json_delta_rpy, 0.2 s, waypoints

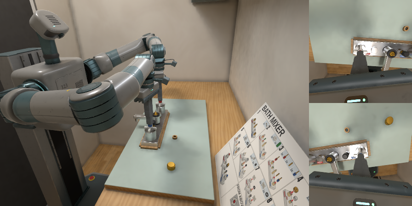R 494 -17 138, 1 0 -100, -26 -97 -1, 0. L 483 239 138, 1 0 -100, 26 -97 0, 0. Base. Camera 713 -698 556, -25 87 -42, 97 25 -5

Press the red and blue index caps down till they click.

{"right": {"position": {"x": -0.2, "y": -0.5, "z": -16.4}, "rotation": {"roll": -0.3, "pitch": 0.8, "yaw": 0.1}}, "left": {"position": {"x": -0.6, "y": 0.4, "z": -15.8}, "rotation": {"roll": 0.2, "pitch": 0.9, "yaw": -0.4}}, "base": {"forward": -0.1, "left": -0.1, "turn_left": 0.0}}
